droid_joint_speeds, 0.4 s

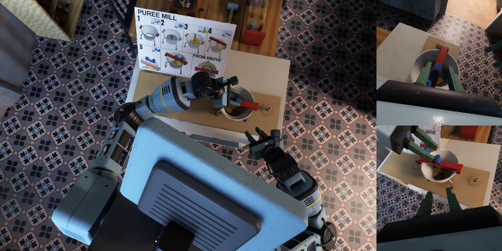R joints 64 49 -36 131 -122 75 17, 483 -160 195, 51 48 -71, 69 -73 0, 34. L joints 84 13 -51 85 -113 69 -17, 593 -54 183, 24 -69 -69, -95 -33 0, 38. Torso joints 422. Base. Camera 265 27 1073, 17 7 -98, 38 -93 0

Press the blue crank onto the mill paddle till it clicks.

[0.01, 0.00, 0.00, 0.00, 0.01, 0.00, 0.00, 0.69, -0.01, 0.43, 0.27, 0.54, 0.25, 0.31, 0.11, 0.65, -0.002, 0.000, 0.000, 0.000]
